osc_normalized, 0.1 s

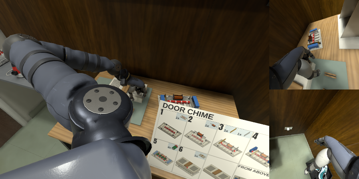R 631 -226 1202, 0 0 -100, 100 0 0, 96, tips 15 -12 123, 21 106 124, 4 106 125, -13 107 122, -28 104 102. L 267 509 875, -2 -17 -99, -100 7 1, 28, tips 15 -17 124, 15 -76 125, 7 -44 75, -10 -40 66, -22 -39 60. Head 69 45. Camera 80 76 1411, 25 66 -71, 93 -36 0

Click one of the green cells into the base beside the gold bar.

[0.000, -0.001, 0.000, 0.000, 0.000, 0.000, -1.00, 0.000, 0.000, 0.000, 0.000, 0.000, 0.000, 0.000, 0.000, 0.000, 0.000, 0.000, 0.000, 0.000, 0.000, 0.000, -0.150, 0.043, 0.000, -0.023, 0.004, -0.142, 0.42, 0.000, 0.000, 0.000, 0.000, 0.000, 0.000, 0.000, 0.000, 0.000, 0.000, 0.000, 0.000, 0.000, 0.000, 0.000, 0.000, 0.000]
